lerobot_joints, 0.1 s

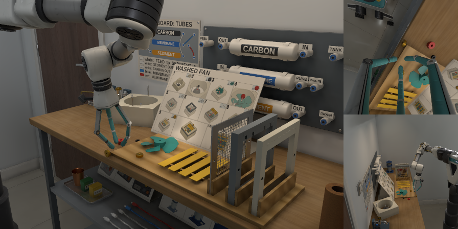R joints 77 96 -108 138 -124 66 -111, 262 -356 63, 18 -7 -98, 93 -32 19, 25, tips 0 -19 200, 17 10 200, -16 9 199. Torso joints 478. Base. Camera -600 -951 513, 86 39 -32, 41 -91 -1
{"j1.pos": 77.5, "j2.pos": 95.5, "j3.pos": -107.7, "j4.pos": 137.8, "j5.pos": -123.8, "j6.pos": 65.6, "j7.pos": -110.7, "grip.pos": 15, "thumb_x.pos": 0.0, "thumb_y.pos": -19.1, "thumb_z.pos": 199.5, "index_x.pos": 16.9, "index_y.pos": 9.7, "index_z.pos": 199.7, "middle_x.pos": -16.3, "middle_y.pos": 9.4, "middle_z.pos": 199.0, "t1.pos": 478.4, "forward.pos": 0.0, "left.pos": 0.0, "turn_left.pos": 0.0}

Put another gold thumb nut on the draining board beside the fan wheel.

{"j1.pos": 75.9, "j2.pos": 87.2, "j3.pos": -108.4, "j4.pos": 141.9, "j5.pos": -131.7, "j6.pos": 69.6, "j7.pos": -95.8, "grip.pos": 15, "thumb_x.pos": 0.0, "thumb_y.pos": -19.3, "thumb_z.pos": 199.6, "index_x.pos": 17.1, "index_y.pos": 10.2, "index_z.pos": 199.2, "middle_x.pos": -16.6, "middle_y.pos": 9.5, "middle_z.pos": 199.1, "t1.pos": 478.4, "forward.pos": 0.0, "left.pos": -0.1, "turn_left.pos": 0.0}
